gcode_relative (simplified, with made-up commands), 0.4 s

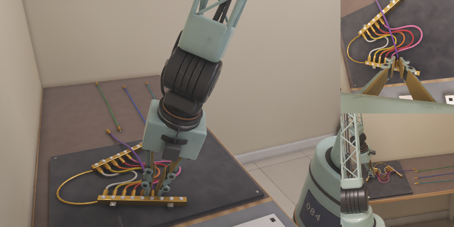R 601 -122 41, 16 -22 -96, -91 34 -23, 16. Base. Camera 751 384 547, -31 -82 -48, -94 34 2

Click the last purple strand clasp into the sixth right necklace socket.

G91 G1 X-2.2 Y2.4 Z11.8 A0.1 B0.3 C0.3 S16.3
